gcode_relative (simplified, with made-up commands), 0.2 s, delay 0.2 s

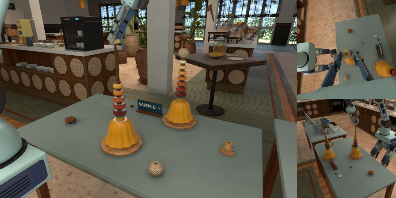R 483 -35 479, -6 52 -85, 99 11 0, 36. Base. Camera -106 -493 524, 81 44 -38, 48 -88 0

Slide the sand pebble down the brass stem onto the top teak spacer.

G91 G1 X-0.2 Y0.4 Z-7.2 A0.0 B0.0 C0.0 S27.3
